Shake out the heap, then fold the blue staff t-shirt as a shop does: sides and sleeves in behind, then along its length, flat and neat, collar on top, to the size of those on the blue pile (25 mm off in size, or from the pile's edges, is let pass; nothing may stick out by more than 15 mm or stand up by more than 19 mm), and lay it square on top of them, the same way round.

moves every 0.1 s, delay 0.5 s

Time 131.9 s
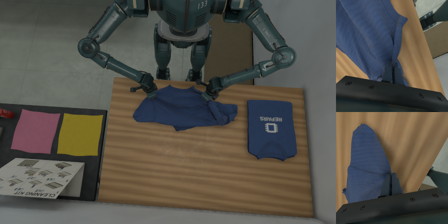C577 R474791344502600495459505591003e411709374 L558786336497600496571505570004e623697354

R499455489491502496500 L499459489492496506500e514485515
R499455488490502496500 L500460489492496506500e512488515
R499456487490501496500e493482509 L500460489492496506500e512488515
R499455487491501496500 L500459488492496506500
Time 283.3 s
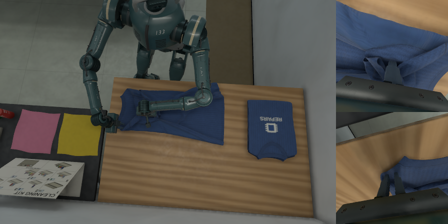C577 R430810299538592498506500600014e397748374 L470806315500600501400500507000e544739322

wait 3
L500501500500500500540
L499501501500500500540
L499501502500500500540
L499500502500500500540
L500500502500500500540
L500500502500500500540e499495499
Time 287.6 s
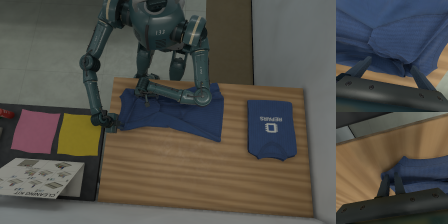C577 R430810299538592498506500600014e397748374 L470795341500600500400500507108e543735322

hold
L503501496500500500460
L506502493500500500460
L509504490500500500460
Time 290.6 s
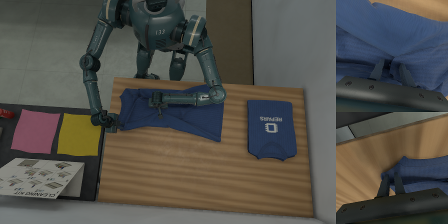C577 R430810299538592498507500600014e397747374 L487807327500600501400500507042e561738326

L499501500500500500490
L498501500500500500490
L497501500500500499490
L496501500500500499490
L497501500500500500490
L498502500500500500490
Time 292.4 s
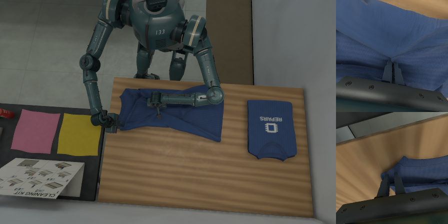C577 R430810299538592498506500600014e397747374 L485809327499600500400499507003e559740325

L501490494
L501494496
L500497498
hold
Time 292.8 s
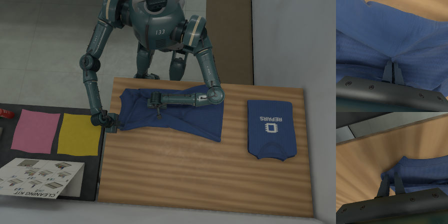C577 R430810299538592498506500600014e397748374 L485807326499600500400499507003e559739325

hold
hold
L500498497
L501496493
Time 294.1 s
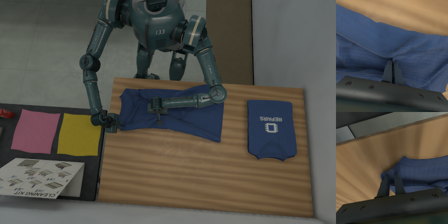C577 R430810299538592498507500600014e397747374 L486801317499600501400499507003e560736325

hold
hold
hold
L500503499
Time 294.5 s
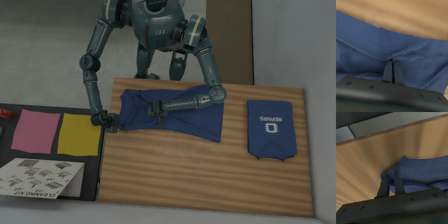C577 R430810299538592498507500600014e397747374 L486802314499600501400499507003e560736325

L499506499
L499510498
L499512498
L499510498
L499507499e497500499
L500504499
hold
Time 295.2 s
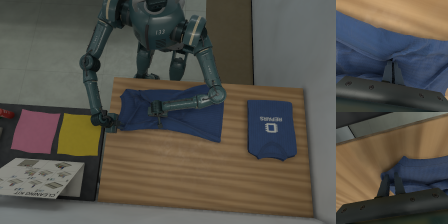C577 R430810299538592498507500600014e397747374 L486804313499600501400499507003e560737325

hold
hold
hold
L500501500500500499511
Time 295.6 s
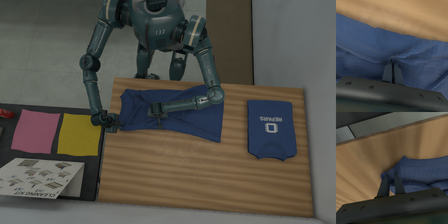C577 R430810299538592498507500600014e397748374 L486807313500600501400499507003e559738325

hold
L499500499500500500500
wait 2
L500501500
hold
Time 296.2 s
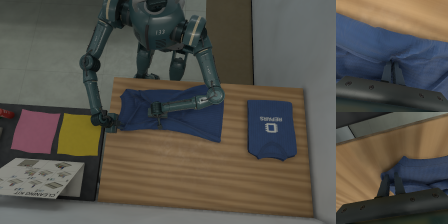C577 R430810299538592498507500600014e397748374 L486808313500600501400500507010e559738325

hold
L500500500
R498501500 L502499500
R494497501 L506498499
R490490501 L510494499
R487482501 L514489499
R486477502 L516484500
R487477504 L516479500
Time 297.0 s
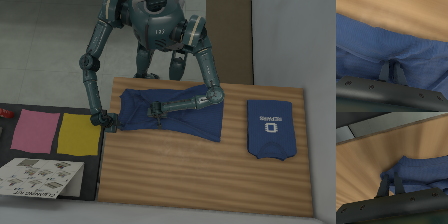C577 R430810299538592498507500600014e397748374 L486808313500600501400500507014e558738325

R491477505500500501500 L516477501500502500500
R495478505500500502500 L517479502500505500500
R499479505500500503500 L518481503500508500500
R500480506501500504500 L518481503500510500500
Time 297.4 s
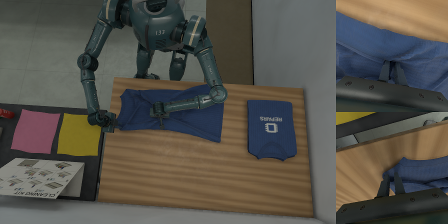C577 R427806300538593498507500600014e394746374 L490805312500600501400500507014e563737326

R501481507501500504500 L519482503500511499500
R502482507500500504500 L520483504500511499500
R504483508500500503500 L521484505500511500500
R506483508500500503500 L521484506500511500500
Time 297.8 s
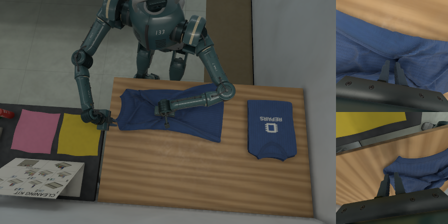C577 R423796302537593498507500600014e388741377 L497796313500600500401499510014e570733329

R506485508501500503500 L520486505500509499500
R506489506501500503500 L515490504500507499500
R504494504 L509494503500504500500e508495506
L504498501500502500500e504495502
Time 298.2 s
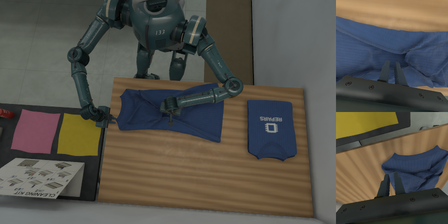C577 R423788305531595498507500600014e385736378 L505788314500600500403500526014e578729333

L501500500
hold
R501500500
R501500500 B500501501
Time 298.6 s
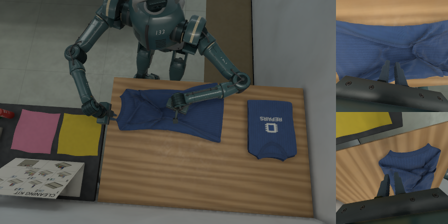C577 R425781308527596499507499600014e384733378 L514782317500600500408500539014e586727338

B500503502
B499507504
B499510506
B498514508
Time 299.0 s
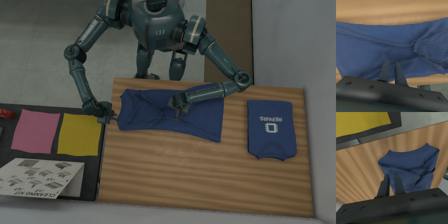C577 R426781308526596499507499600014e384733378 L515781317500600500409500541014e587726339

B498517510
B498520513
B498523515
B497526516
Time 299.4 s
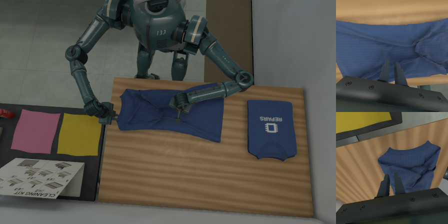C577 R429781307526596499506499600014e385733377 L517781317500600500408500540014e588726339

B497529517
B496531519
B496533520
B496534521
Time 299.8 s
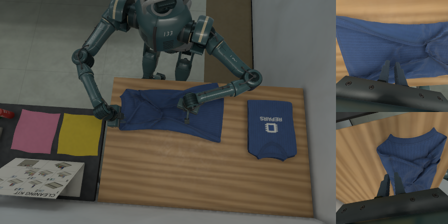C577 R439781304526596500503499600014e394733372 L527781316500600500407500537014e598726340

B496536522
B496537523
B495538524
B495538524
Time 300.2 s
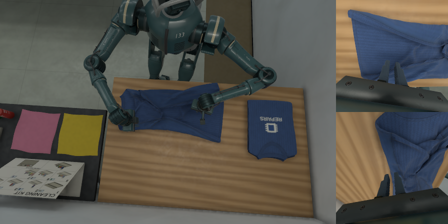C577 R460781298526596501497499600014e409733364 L548781315500600500405500531014e615726343

B495538523
B496538523
B496539524
B496538523
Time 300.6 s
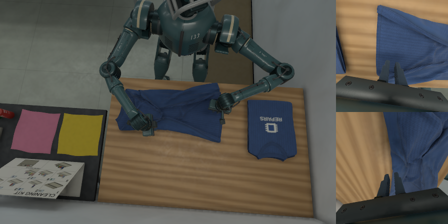C577 R485781292526596503490499600014e429733355 L571781315500600500403500525014e636726348

B495536522
B495534521
B496533521
B497532520
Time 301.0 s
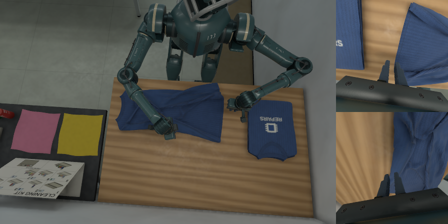C577 R512781288526596505483499599014e451733348 L596781318500600500402500518014e658726355

B497529518
B497526516
B497523514
B498521513
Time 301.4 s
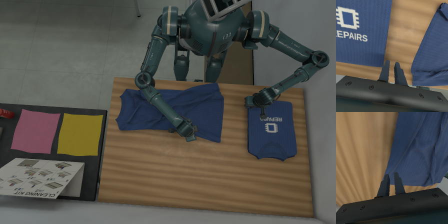C577 R534781287525596507477499597014e473733342 L616781321500600500401500512014e678726363

B498518511
B498514509
B499510506
B500507504
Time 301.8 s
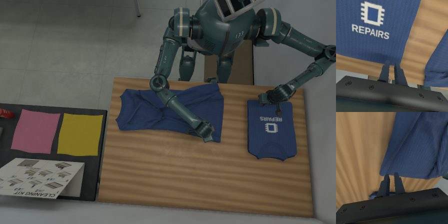C577 R556781287525597508471499596014e490733338 L636781326500600500400500506014e694726371

B500504502
hold
hold
hold
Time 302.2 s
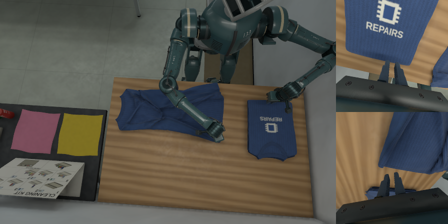C577 R568781287525597509468499595014e501733336 L647781329500600500400500503014e704726376

hold
hold
R501502498500502501530 L493500501500504500530
R501504496499504502500 L486500501500508500500
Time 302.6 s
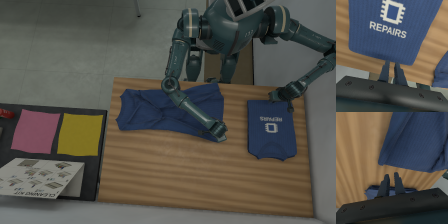C577 R570781287525597509468499595014e504733335 L649781329500600500400500502014e706726377

R502505493498507503500 L479500501500512500500
R503507491498509504500 L473501502500515500500
R503508491498509504500 L471501503500517500500
R503508491498509504500 L472501504500517500500
R502507492498509504500 L473501504500517501500
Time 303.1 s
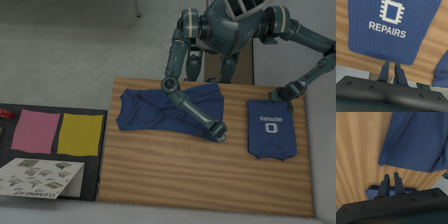C577 R570781287524597509469499595017e504733335 L647781329500600500400500505020e706726376

R503507494498509504500 L475502503499517501500
R502507495499508504500 L477502503499517502500
R502507496500506503500 L477502503499517503500
R503507497500504502500 L478503504498517503500e491498490
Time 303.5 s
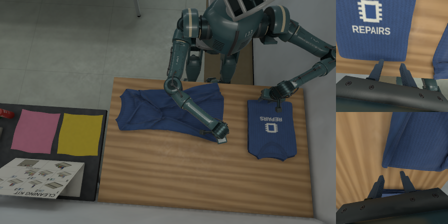C577 R571784283520598504480500598044e508732334 L637781330500600500403500526044e701726368

R502507496500504502500 L478503505498516504500e491499491
R502507497500504502500 L479503506498516504500
R502506497500504502500 L479504506498516504500
R502506497501504502500 L479505506498516504500
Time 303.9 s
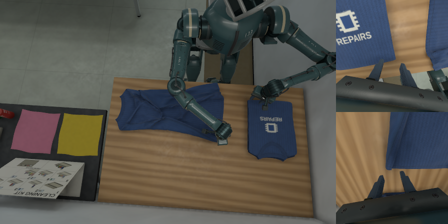C577 R572787280514599499493502600044e512732334 L626782332499600500413499550044e695727361

R502507497501504503500 L480506507498517504500
R502507498500504503500 L481506508498517504500
R502506498500504502500 L482507509498516504500
R501506498500505502500 L482508509498516505500
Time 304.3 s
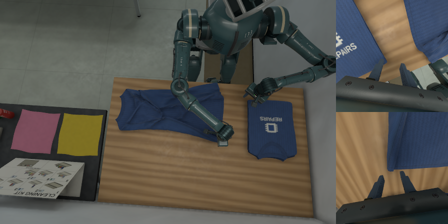C577 R573790279510599499500501600044e515734333 L616784334494600498428497570044e691728357

R502506498500504502500 L483508509498516504500
R502506498500504502500 L484508510498516504500
R501506498501504502500 L485509511498517504500
R501506499501504502500 L486509511498517504500
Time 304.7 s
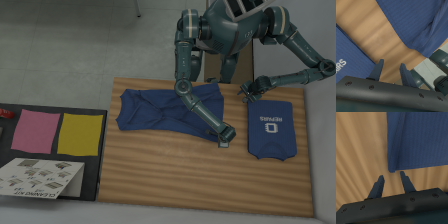C577 R574793278506600499506501600044e520734333 L607786337487599497449496586044e688730354

R501505500500504502500 L488509510498516504500
R500504500500503502500 L491508509498513503500
R501503500500502501500 L493506507499509503500
R501502500
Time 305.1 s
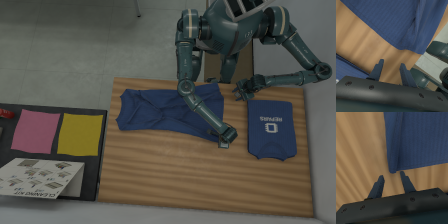C577 R575795277504600499511500599044e523735333 L601789340482598498468496595044e685734352

R500501500500501500500 L499500501500501500500
hold
L500500500
L500501500500500501516
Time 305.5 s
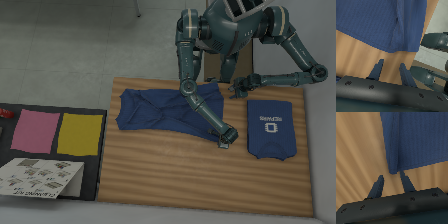C577 R575798276500600500518500598044e526736333 L595794346475597501495498600044e683737351

L497503504500499503500
L494506509501498506500
L490509513502498511500e508512511
L487511516502497513500e510514513
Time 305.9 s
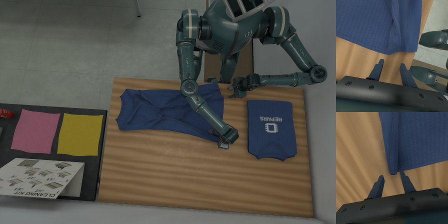C577 R575798276500600500519500598044e527736333 L594794346474597502499498600044e683738351

L488510515502497512500
L491507511501498509500
L495503506
hold
